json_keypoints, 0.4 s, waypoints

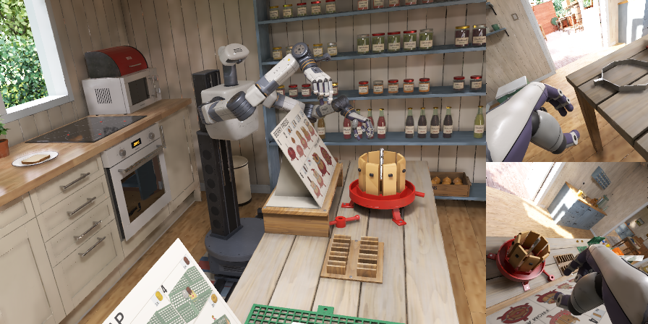R 708 -293 385, 14 -12 -98, 83 -53 18, 19, tips 15 23 124, 15 71 126, 7 44 74, -10 40 66, -21 39 59. L 677 208 87, 24 -36 -90, -97 -8 -22, 32, tips 15 -23 124, 24 -70 125, 6 -70 126, -10 -40 66, -21 -39 60. Base. Camera 1378 -1766 744, -56 76 -34, 82 56 -11
{"right": {"points": [691.5, -278.0, 502.6, 692.0, -282.5, 381.0, 724.4, -303.4, 388.3], "thumb": [15.2, 22.9, 124.5], "index": [15.2, 70.5, 125.7], "middle": [6.6, 43.5, 74.2], "ring": [-9.8, 40.2, 66.0], "little": [-21.4, 39.3, 59.3]}, "left": {"points": [648.7, 250.9, 195.4, 652.2, 206.1, 81.1, 702.6, 210.4, 92.7], "thumb": [15.1, -23.2, 124.0], "index": [23.8, -70.2, 125.0], "middle": [6.4, -70.2, 125.8], "ring": [-9.7, -40.3, 66.3], "little": [-21.3, -39.0, 60.1]}, "base": [0.0, 0.0, 0.000]}

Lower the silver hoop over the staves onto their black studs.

{"right": {"points": [762.3, -168.3, 422.7, 765.6, -175.8, 301.4, 801.5, -188.4, 309.4], "thumb": [15.1, 23.1, 124.4], "index": [15.2, 70.4, 125.7], "middle": [6.6, 43.5, 74.3], "ring": [-9.9, 40.1, 66.1], "little": [-21.2, 39.3, 59.4]}, "left": {"points": [708.2, 200.8, 195.5, 715.7, 162.4, 79.1, 766.1, 164.4, 93.5], "thumb": [15.3, -22.9, 124.1], "index": [23.8, -70.4, 125.0], "middle": [6.4, -70.1, 125.8], "ring": [-9.7, -40.3, 66.4], "little": [-21.1, -39.1, 60.2]}}
